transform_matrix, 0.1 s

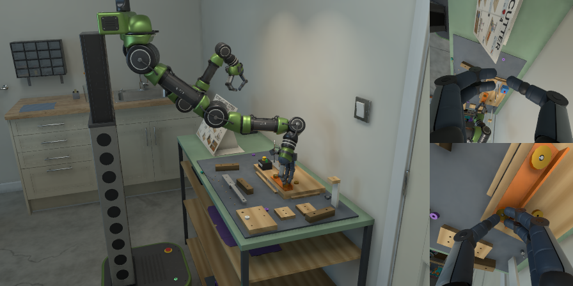R 624 -449 74, -1 -1 -100, 81 59 -1, 6, tips 0 -11 146, 12 14 148, -12 11 148. L 605 133 357, 3 -12 -99, 97 26 0, 15, tips 0 16 130, 12 -15 131, -12 -16 130. Base. Camera -39 -1781 778, 24 91 -34, 96 -27 -3
right matrix: -0.591 0.807 -0.010 0.624 0.807 0.591 -0.008 -0.449 -0.001 -0.012 -1.000 0.074; gripper: 0.006; thumb: 0.000 -0.011 0.146; index: 0.012 0.014 0.148; middle: -0.012 0.011 0.148
left matrix: -0.259 0.965 0.029 0.605 0.958 0.261 -0.116 0.133 -0.119 -0.002 -0.993 0.357; gripper: 0.015; thumb: 0.000 0.016 0.130; index: 0.012 -0.015 0.131; middle: -0.012 -0.016 0.130
base: 0.000 0.000 0.000

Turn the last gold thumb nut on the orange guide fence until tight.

right matrix: -0.585 0.811 -0.012 0.623 0.811 0.585 -0.008 -0.450 0.000 -0.015 -1.000 0.076; gripper: 0.005; thumb: 0.000 -0.011 0.145; index: 0.012 0.011 0.147; middle: -0.012 0.011 0.147
left matrix: -0.259 0.965 0.030 0.604 0.958 0.261 -0.117 0.133 -0.121 -0.001 -0.993 0.358; index: 0.012 -0.016 0.130
